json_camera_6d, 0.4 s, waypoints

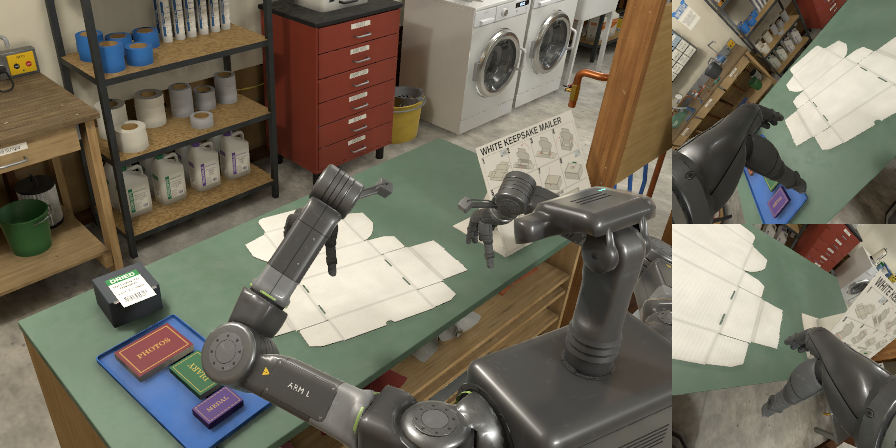R 339 63 1520, 1 89 46, -19 -45 87, 96, tips 15 -12 123, 21 106 124, 4 106 125, -13 107 122, -28 104 102. L -32 56 1244, -1 84 55, 43 49 -75, 96, tips 15 12 123, 21 -106 124, 4 -106 125, -13 -107 122, -28 -104 102. Base. Camera 1869, 1 -84 -54
{"right": {"position": [0.339, 0.063, 1.520], "rotation": [-0.981, 0.095, -0.166, -0.191, -0.452, 0.871], "gripper": 0.096, "thumb": [0.015, -0.012, 0.123], "index": [0.021, 0.106, 0.124], "middle": [0.004, 0.106, 0.125], "ring": [-0.013, 0.107, 0.122], "little": [-0.028, 0.104, 0.102]}, "left": {"position": [-0.032, 0.056, 1.244], "rotation": [0.902, -0.229, 0.366, 0.432, 0.495, -0.754], "gripper": 0.096, "thumb": [0.015, 0.012, 0.123], "index": [0.021, -0.106, 0.124], "middle": [0.004, -0.106, 0.125], "ring": [-0.013, -0.107, 0.122], "little": [-0.028, -0.104, 0.102]}, "base": [0.000, 0.000, 0.000]}

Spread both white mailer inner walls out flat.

{"right": {"position": [0.342, 0.063, 1.526], "rotation": [-0.982, 0.091, -0.168, -0.191, -0.447, 0.874], "gripper": 0.096, "thumb": [0.015, -0.012, 0.123], "index": [0.021, 0.106, 0.124], "middle": [0.004, 0.106, 0.125], "ring": [-0.013, 0.107, 0.122], "little": [-0.028, 0.104, 0.102]}, "left": {"position": [-0.029, 0.053, 1.249], "rotation": [0.902, -0.225, 0.369, 0.432, 0.493, -0.756], "gripper": 0.096, "thumb": [0.015, 0.012, 0.123], "index": [0.021, -0.106, 0.124], "middle": [0.004, -0.106, 0.125], "ring": [-0.013, -0.107, 0.122], "little": [-0.028, -0.104, 0.102]}, "base": [0.063, -0.084, 0.153]}
